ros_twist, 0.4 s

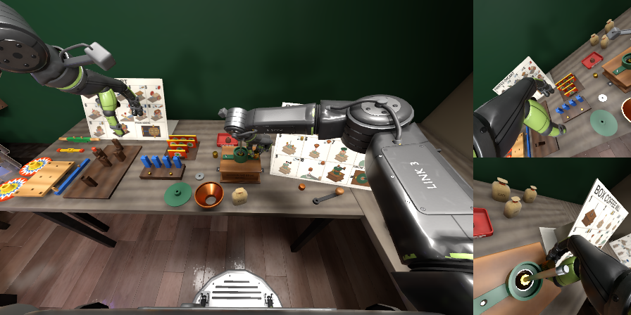R 552 -72 113, 1 -1 -100, 61 -80 1, 16, tips 14 30 124, 24 61 125, 6 61 125, -10 43 56, -22 41 51. L 458 289 323, 0 0 -100, -100 2 0, 75, tips 15 -2 125, 24 -92 125, 7 -92 126, -10 -40 66, -21 -39 60. Base. Head 0 47. Camera 103 4 559, 69 0 -73, 0 -100 0

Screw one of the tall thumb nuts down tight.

right_twist: {linear: {x: 0.000, y: -0.001, z: -0.001}, angular: {x: 0.00, y: 0.02, z: 1.22}}
right_gripper: {position: 0.027}
right_thumb: {thumb_x: -0.004, thumb_y: -0.043, thumb_z: 0.008}
right_index: {index_x: 0.002, index_y: 0.027, index_z: 0.003}
right_middle: {middle_x: 0.000, middle_y: 0.027, middle_z: 0.004}
right_ring: {ring_x: 0.000, ring_y: 0.001, ring_z: 0.004}
right_little: {little_x: 0.001, little_y: -0.002, little_z: 0.003}
left_twist: {linear: {x: 0.000, y: -0.001, z: 0.000}, angular: {x: 0.00, y: 0.00, z: 0.00}}
left_gripper: {position: 0.075}
left_thumb: {thumb_x: 0.000, thumb_y: 0.000, thumb_z: 0.000}
left_index: {index_x: 0.000, index_y: 0.000, index_z: 0.000}
left_middle: {middle_x: 0.000, middle_y: 0.000, middle_z: 0.000}
left_ring: {ring_x: 0.000, ring_y: 0.000, ring_z: 0.000}
left_little: {little_x: 0.000, little_y: 0.000, little_z: 0.000}
cmd_vel: {linear: {x: 0.000, y: 0.000}, angular: {z: 0.000}}
head: {pan: 0.00, tilt: 0.00}
